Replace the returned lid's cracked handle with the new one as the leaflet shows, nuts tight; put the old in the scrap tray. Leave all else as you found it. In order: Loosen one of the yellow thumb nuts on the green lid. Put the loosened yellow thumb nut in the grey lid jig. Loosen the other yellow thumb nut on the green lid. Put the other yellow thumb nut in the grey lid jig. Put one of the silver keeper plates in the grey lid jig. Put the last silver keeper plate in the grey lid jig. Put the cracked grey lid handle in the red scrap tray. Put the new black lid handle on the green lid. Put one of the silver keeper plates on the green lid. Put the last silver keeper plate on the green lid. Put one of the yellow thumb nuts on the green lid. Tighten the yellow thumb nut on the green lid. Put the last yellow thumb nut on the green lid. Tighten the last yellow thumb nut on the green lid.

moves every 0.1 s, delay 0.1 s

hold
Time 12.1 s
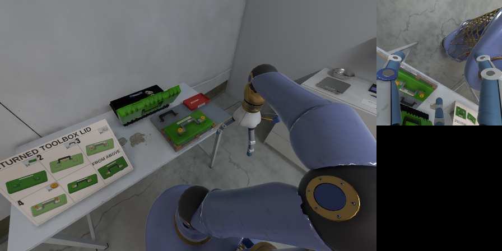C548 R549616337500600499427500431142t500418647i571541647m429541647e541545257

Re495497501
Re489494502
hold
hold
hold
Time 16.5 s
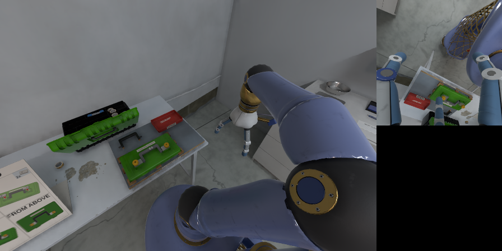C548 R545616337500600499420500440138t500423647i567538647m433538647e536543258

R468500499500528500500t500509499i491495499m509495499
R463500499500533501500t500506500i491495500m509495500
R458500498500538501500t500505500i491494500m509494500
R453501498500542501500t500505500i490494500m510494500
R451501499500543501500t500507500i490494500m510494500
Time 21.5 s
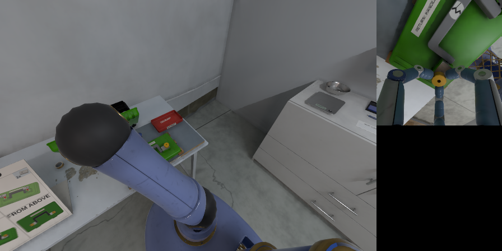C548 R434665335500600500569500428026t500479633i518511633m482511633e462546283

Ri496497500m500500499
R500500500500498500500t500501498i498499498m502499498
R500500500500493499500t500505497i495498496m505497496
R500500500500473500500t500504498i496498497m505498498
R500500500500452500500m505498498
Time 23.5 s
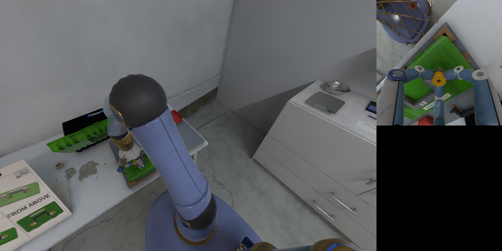C548 R434665335500600500413500549022t500480632i516510632m484509632e476542299

R500499500500441500500
R500499500501441500500
R500499500501440500500
R501499500500440500500i494495496m507498496
R501499500500441500500
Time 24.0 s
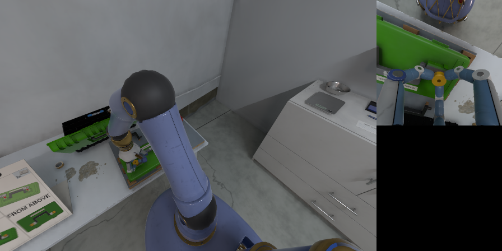C548 R434665335501600500418501443022t500480632i516510632m484510632e480543303

R500499500500441500500
R500500500500440500500
R500500501500440500500
R501499500500440500500
R501499500500441501500
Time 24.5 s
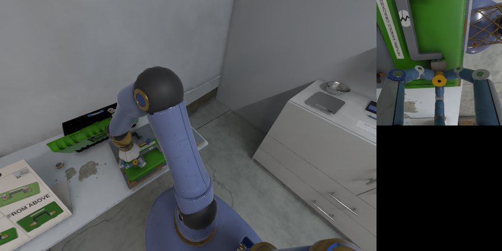C548 R434665335501600500516500401022t500480632i516510632m484510632e483543308

R500499500500441501500
R500500500500440500500
R500500500500444500500e519509524
R500499501500466501500
R500499501500488501500e509504509
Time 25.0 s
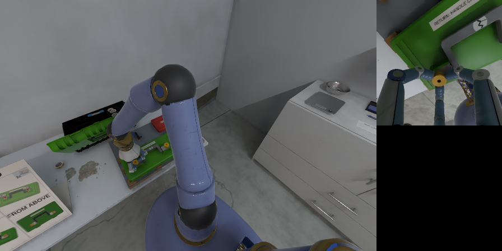C548 R434665334500600500594500465022t500480632i516509632m484510632e490546316

R500499500
Rt500503498i495497497
Rt500502498i496497497m505498497
Rt500502499i497498498m504499498
R500499500500501500500t500501499i499499499m501499499
R500499500500503500500t500501500i500501500m499500500e502501503
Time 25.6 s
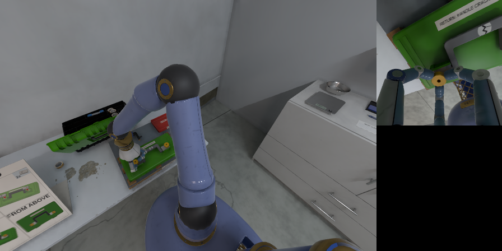C548 R434664335500600500595500469023t500480632i516509632m484510632e492547318

R501500500500505500500t500499500i501501500m499501500
R501500500500510500500t500498500i501501500m499501500
R500500499500529500500t500497500i502501500m498501500
R500500500500549500500t500497500i502501500m498501500
R500499500500558500500i502501500
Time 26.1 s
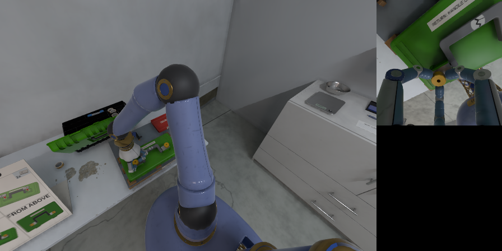C548 R434665335500600500585500448028t500477633i518511633m482511632e491546317

R500499500499559500500t500499500i502501500m499501500
R500500500499559500500m499500500
R500500500499560500500m499500500
R500499499500560500500
R500500500500560499500
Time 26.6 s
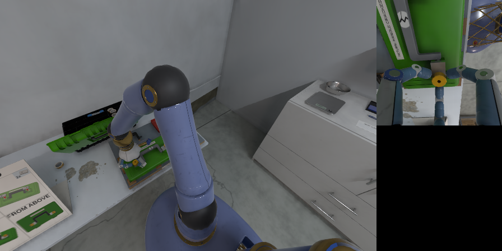C548 R434665335500600500492500400032t500475633i521512633m480512632e486544310

R500500500499559499500
R500500500499559500500
R500499500500559500500
R500499500500560500500
R499500500500560500500
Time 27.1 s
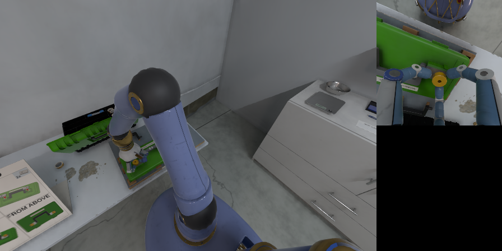C548 R434664335500600500407500464033t500475633i521512633m479512632e481543305

R500500500499560500500
R500500500499559500500
R500500500500559500500
R500500500500560500500
R500499500500560500500
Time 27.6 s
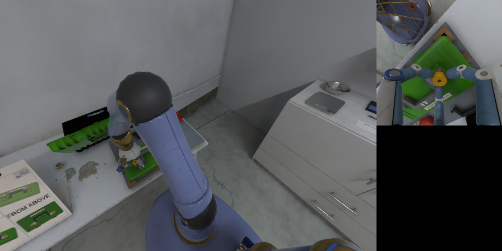C548 R434664335500600500427500568033t500475633i521512633m479512632e478542300

R500499500500559500500
R500500500500559500500
R500500500499560500500
R500500500499560500500
R500500500500559500500
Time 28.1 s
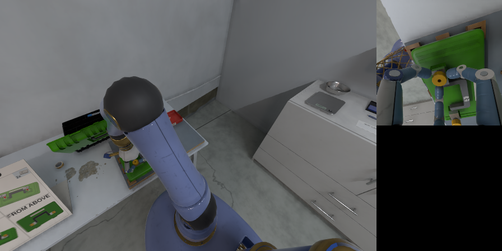C548 R434664335500600499530501595033t500475633i521512633m479512632e474542296

R500500500500559500500
R501500500500559500500
R501499500500560500500
R500499500500560500500
R500500499500559500500
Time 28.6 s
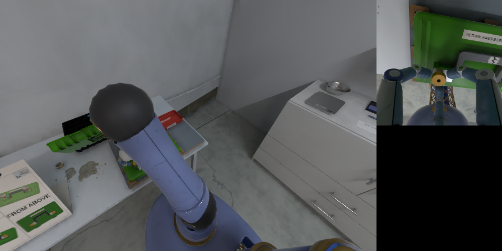C548 R434664335499600500599501515033t500475633i521512633m479512632e471543292

R500501500500559500500
R500500500500556500500
R500500500500535500500e491503490
R500500500500512500500
R500500500
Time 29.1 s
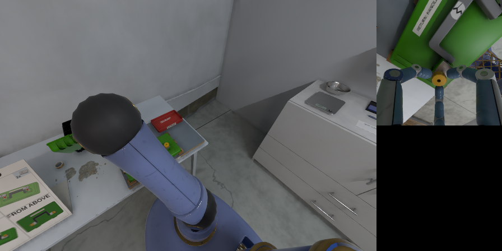C548 R434664335499600501568501427033t500475633i521512633m479512632e466544286

hold
Rt500503500i497498500m502499500
R500500500500499500500t500506500i496497500m504497500
R500500500500498500500i496497500
R500500500500497500500t500504500i495497500m504497500e495502497
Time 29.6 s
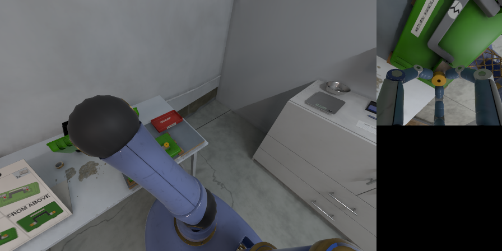C548 R434664335500600501568501426026t500479633i518510633m481511633e466544286

R500500500500497500500t500499500i499500500m501500500e494503495
R500500500500496500500t500501499i497498498m503498498e497502498
R500500500500492500500t500503497i494497495m506497496e501500502
R500500500500472500500t500505497i493496495m507496495
R500500500500452499500
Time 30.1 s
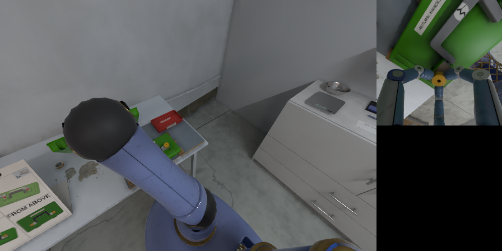C548 R434665335500600500577501436023t500480632i516510632m483509632e465545285

R500499500500443500500
R500499500500440500500
R500499501501440500500m507498497
R500499500501440500500i494495497
R500499500500440500500
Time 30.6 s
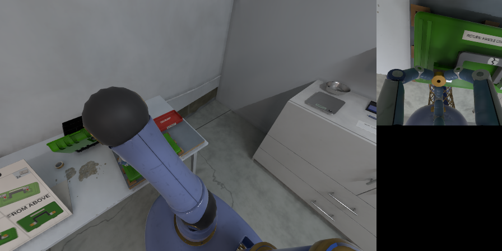C548 R434665335500600501593500538023t500480632i516510632m483509632e469543290

R500499500500440500500
R500499500500441500500
R500500500500441500500
R500500500500440500500
R500499500500440500500
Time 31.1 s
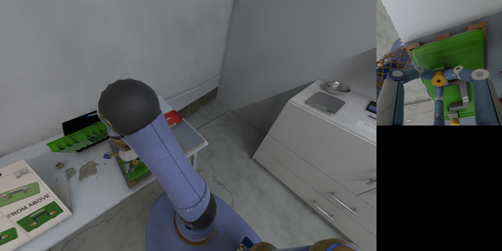C548 R434665335500600500506500600022t500480632i516509633m483509632e473542295

R500500500500441500500
R500500500500441500500
R501500500500440500500
R501500500500440500500
R500500500500441500500
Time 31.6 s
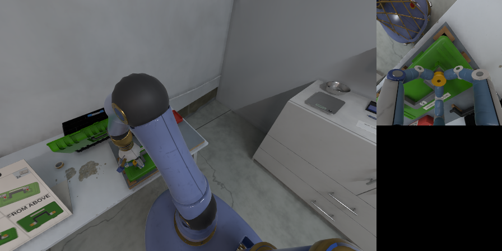C548 R434665335500600500413500549022t500480632i516509633m483510632e477542299

R500500500500441500500
R500500501501440500500
R500500501501440500500i494495495m506496496
R500499500500440500500
R500500500500440500500
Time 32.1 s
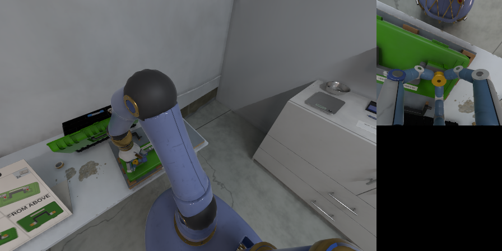C548 R434665335500600500418500443022t500480632i516509632m483509632e480543304

R500500500501441500500
R501499500501441500500
R500500500500440500500
R500500501500440500500
R500499501500441500500
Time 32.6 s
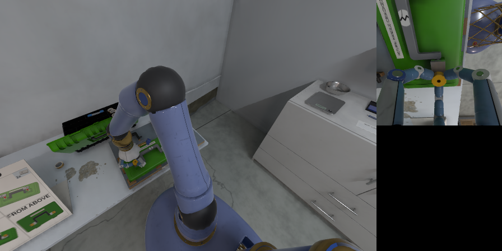C548 R434665335500600500516500401022t500480632i517509632m483509632e484544309

R500499500500441500500
R500500500500440500500e514506517
R500500500500444501500e521511527
R500499501500465501500e517510522
hold
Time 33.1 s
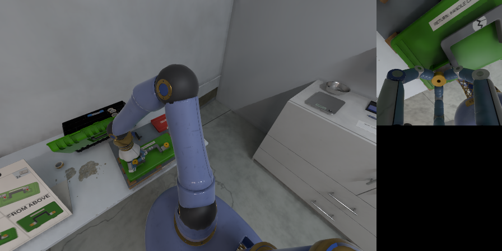C548 R434664334500600500594500465022t500480632i516509632m483509632e491547318

hold
hold
R500500500500501500500t500502499i497498498m503498498e501501502
R500500500500502500500t500501500i499500500m501500500e503502503
R500499500500505500500t500499500i501500500m499500500e502502503
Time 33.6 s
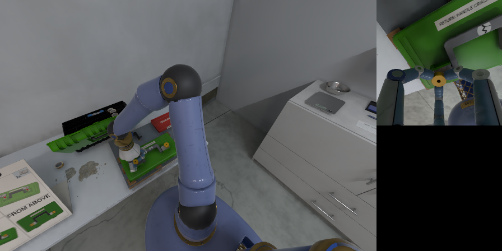C548 R434664335500600500595500468023t500480632i517509632m483509632e494548321

R500500500500511500500t500498500i501501500m499501500e501501502
R500500500500528500500t500497500i502501500m498501500
R500500500500546500500t500497500i502501500m498501500
R500500499499554500500m497501500
R500500500499556500500i502501500
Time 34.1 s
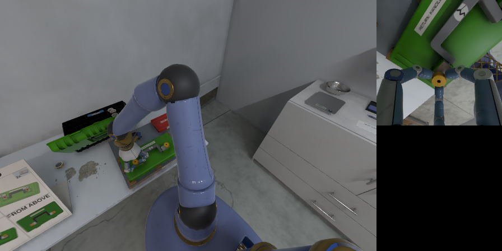C548 R434664335500600501567501425029t500476632i519510633m480511632e492547319

R500499500500556499500i502501500m499501500
R500499500500556499500i501501500
R500499500500556500500i501501500
R500500500499556500500
R500500500499556500500
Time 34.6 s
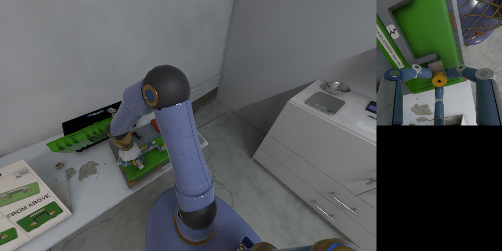C548 R434664335500600500468500405032t500475632i521512633m479512633e487544311

R500500500500556500500
R500499500500555500500
R500499500499556500500
R500500500499556500500
R500500500500556500500
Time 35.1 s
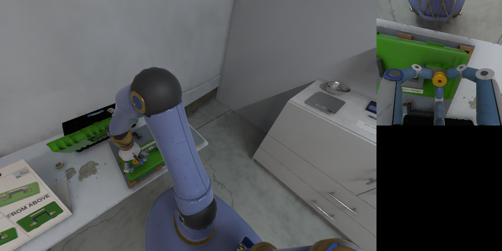C548 R434664335500600500402500481033t500475632i521512633m479512633e483543306

R500500500500556500500
R500499500499556500500
R500499500499555500500
R500500500500555500500
R500500500500556500500
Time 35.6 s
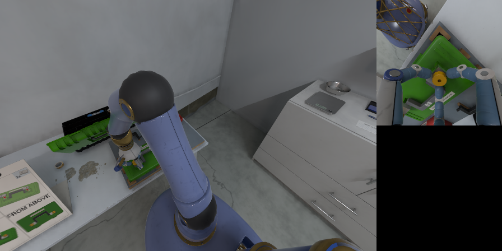C548 R434664335500600500435500576033t500475632i521512633m479512633e479542302

R500500500499556500500
R500500500499556500500
R500500500500556500500
R500500500500556500500
R500499500500556500500
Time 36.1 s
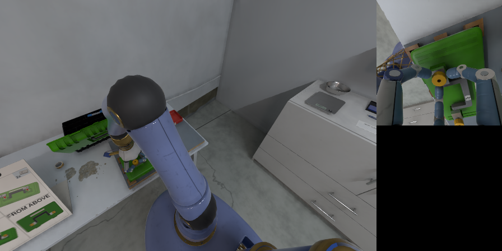C548 R434664335500600500534500594033t500475632i521512633m479512633e476542298

R501500500500556500500
R500500500500555500500
R500500500499555500500
R500499500499556500500
R500499500500556500500
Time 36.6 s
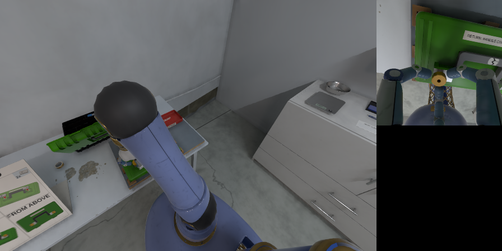C548 R434664335499600500598501518033t500475632i521512633m479512633e472542293

R500500500500552500500
R500500500500533500500
hold
hold
hold
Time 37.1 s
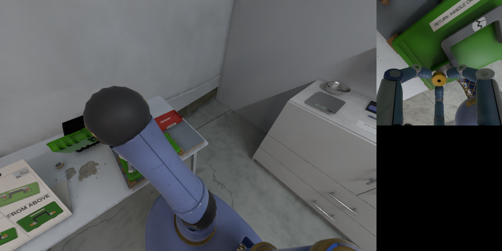C548 R434664335499600500591501458033t500475632i521512633m479512633e470543290

R500500500500499499500t500505500i495498500m504498500
R500500499500498499500
R500500500500497500500t500505500m504498500
R500500500500497501500t500499500i495497500m504498500
R500500500500496500500i499499499m501499499
R500500500500492500500t500501498i497498497m503498497
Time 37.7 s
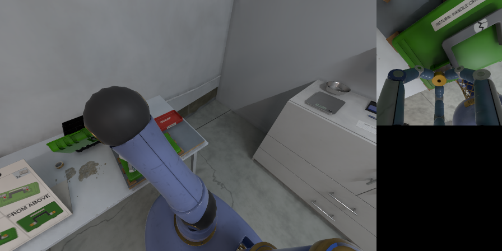C548 R434664335500600500592500461025t500480633i517510633m482510633e470543290

R500500500500474500500t500504498i495497496m505497496
R500500500500455500500t500502499i497498498m503499498
R500500500500445500500i497497498m504499498
R500499500500444500500t500502499i496497498
R500499500500444500500t500503499i495496497m505498498
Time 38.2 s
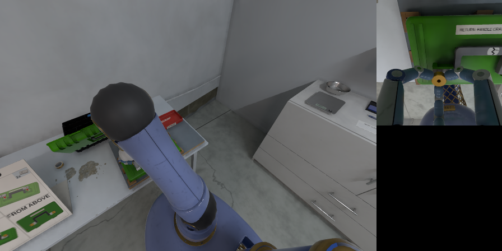C548 R434664335500600500598500519024t500479632i516510632m483509632e472543293

R500500500501444500500m506498497
R500500500501444500500t500504498i494496496m507498497
R500500500500444500500i494495496
R500500500500444500500
R500499500500444500500
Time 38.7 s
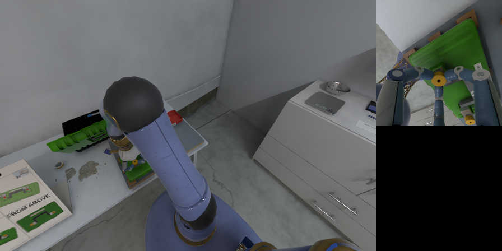C548 R434664335500600500532500595023t500480632i516510632m483509632e475542297

R500499500500444500500i493496496
R500500500500444500500
R500500500500444500500
R500500500500444500500
R500500500500444500500
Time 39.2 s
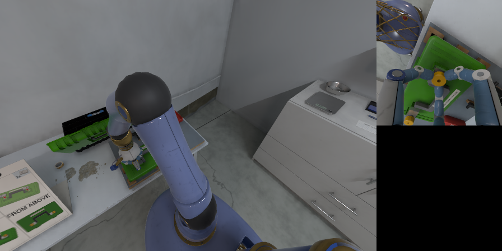C548 R434664335500600500433500574023t500480631i516510632m484509632e478542301

R500500500500444500500
R501500500500444500500
R501500500501444500500
R500500500501444500500
R500500500500444500500
